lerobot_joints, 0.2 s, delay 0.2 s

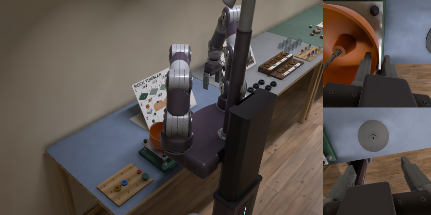R joints 35 2 21 125 0 33 -35, 282 -344 306, -1 0 -100, 0 -100 0, 94. L joints -49 25 41 97 0 17 37, 281 -68 152, 0 0 -100, -21 -98 0, 26. Torso joints 825. Base. Camera -595 952 1219, 57 -59 -57, -72 -70 0
{"right_j1.pos": 34.7, "right_j2.pos": 1.5, "right_j3.pos": 21.1, "right_j4.pos": 125.0, "right_j5.pos": -0.2, "right_j6.pos": 32.9, "right_j7.pos": -34.6, "right_grip.pos": 100, "left_j1.pos": -49.3, "left_j2.pos": 25.1, "left_j3.pos": 40.8, "left_j4.pos": 97.1, "left_j5.pos": 0.0, "left_j6.pos": 17.1, "left_j7.pos": 36.9, "left_grip.pos": 27, "t1.pos": 825.0, "forward.pos": 0.0, "left.pos": 0.0, "turn_left.pos": 0.0}

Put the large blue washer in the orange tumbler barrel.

{"right_j1.pos": 34.7, "right_j2.pos": 1.5, "right_j3.pos": 21.1, "right_j4.pos": 125.0, "right_j5.pos": -0.2, "right_j6.pos": 32.9, "right_j7.pos": -34.6, "right_grip.pos": 100, "left_j1.pos": -49.2, "left_j2.pos": 17.3, "left_j3.pos": 37.6, "left_j4.pos": 101.5, "left_j5.pos": 0.0, "left_j6.pos": 23.8, "left_j7.pos": 38.2, "left_grip.pos": 27, "t1.pos": 825.0, "forward.pos": -0.1, "left.pos": 0.1, "turn_left.pos": 0.0}
